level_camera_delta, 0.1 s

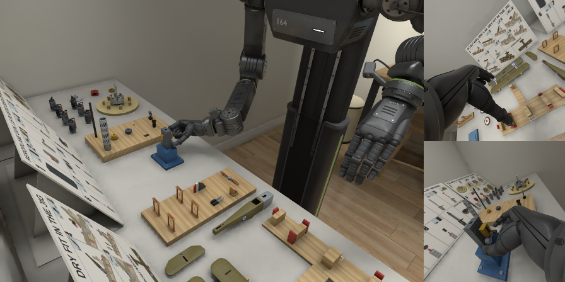R -109 515 798, -72 37 -59, -64 0 77, 31, tips 12 9 105, 12 68 106, 5 37 62, -8 35 53, -19 34 48. L 273 308 425, 0 100 0, 73 0 68, 81, tips 13 10 103, 18 -89 104, 3 -90 105, -11 -90 102, -24 -88 86. Base. Camera 1384, 2 54 84, 100 -4 0

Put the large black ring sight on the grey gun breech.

R505496506502493500501t500500500i500500500m500500500r500500502l500500501 L500500500500500500500
